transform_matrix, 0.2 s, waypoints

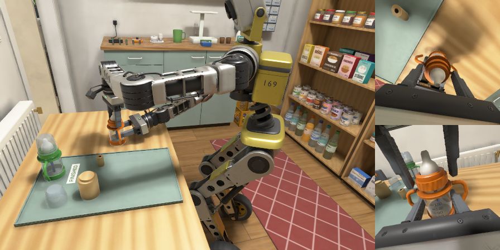R 493 242 772, 66 73 -18, 74 -67 0, 59. L 494 242 828, 0 0 -100, 82 -57 0, 70. Base. Camera -34 924 1279, 26 -83 -49, -94 -33 6
right matrix: 0.118 0.739 0.663 0.493 0.130 -0.673 0.728 0.242 0.984 0.000 -0.176 0.772; gripper: 0.059
left matrix: 0.571 0.821 -0.001 0.494 0.821 -0.571 0.002 0.242 0.001 -0.002 -1.000 0.828; gripper: 0.070
base: 0.000 0.000 0.000

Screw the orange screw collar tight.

right matrix: 0.119 0.739 0.663 0.493 0.130 -0.673 0.728 0.242 0.984 -0.001 -0.176 0.772; gripper: 0.042
left matrix: -0.216 0.976 -0.002 0.494 0.976 0.216 0.001 0.242 0.001 -0.002 -1.000 0.828
